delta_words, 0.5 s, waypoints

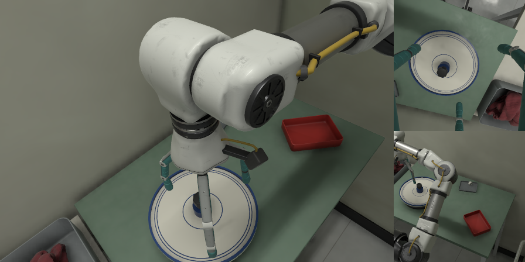R -26 429 235, 0 100 0, -85 0 -53, 160, tips 0 -86 200, 74 43 200, -75 43 200. Base. Camera 667, -8 71 70, 99 11 0

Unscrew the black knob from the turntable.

R left 10 down 30 away 30 cw 59 close 40t500522500i482489500m518489500 B500500500
